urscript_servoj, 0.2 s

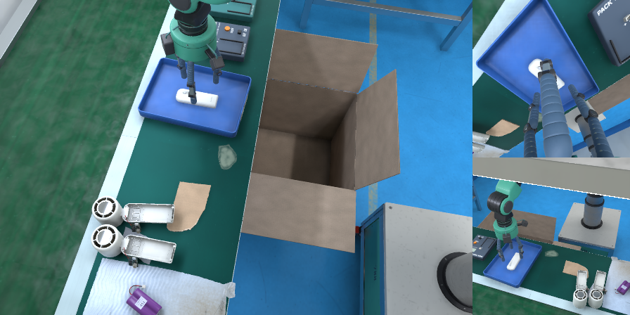R joints 16 58 22 44 0 57 -16, 956 -257 57, 0 0 -100, 0 -100 0, 84. Torso joints 145. Camera 785 333 825, 4 -46 -89, -98 -17 4
servoj([0.2706, 1.0040, 0.3866, 0.7626, -0.0003, 0.9902, -0.2712])
rq_move(88)
set_torso([0.145])

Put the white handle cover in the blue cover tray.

servoj([0.2706, 0.9518, 0.3763, 0.7856, -0.0003, 1.0300, -0.2712])
